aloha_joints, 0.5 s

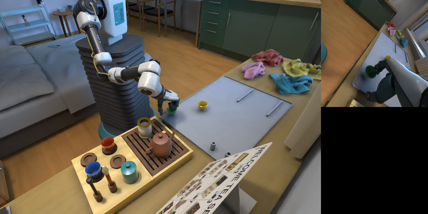R joints 39 23 79 57 -99 -63, 553 -296 68, 0 0 -100, 36 93 0, 59, tips 15 10 124, 23 84 126, 7 84 126, -10 40 66, -21 39 59. Torso joints 261. Base. Camera 868 -886 631, -40 66 -63, 87 49 -4
[0.685, 0.407, 1.385, 0.994, -1.726, -1.102, 0.61, 0.015, 0.010, 0.124, 0.023, 0.084, 0.126, 0.007, 0.084, 0.126, -0.010, 0.040, 0.066, -0.021, 0.039, 0.059, 0.261, 0.000, 0.000, 0.000]

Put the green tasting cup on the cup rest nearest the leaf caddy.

[0.675, 0.404, 1.309, 0.985, -1.676, -1.171, 0.61, 0.015, 0.010, 0.124, 0.023, 0.084, 0.126, 0.007, 0.084, 0.126, -0.010, 0.040, 0.066, -0.021, 0.040, 0.059, 0.261, 0.000, 0.000, 0.000]
